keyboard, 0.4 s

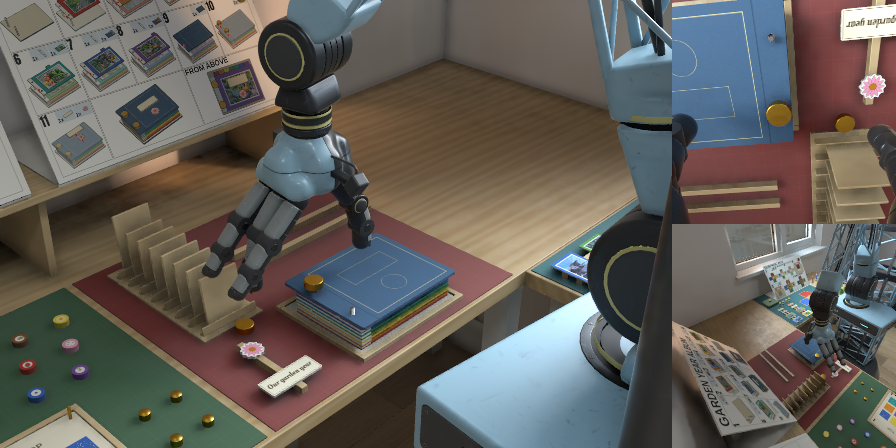R -35 645 1030, 0 100 0, -79 0 -61, 145, tips 0 -85 177, 30 124 157, 0 83 178, -30 124 157. Camera 747, 0 50 86, 100 0 0

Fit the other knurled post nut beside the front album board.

> a29 r14 s10 q2 x28 thumb 0 9 1 middle 0 -14 0
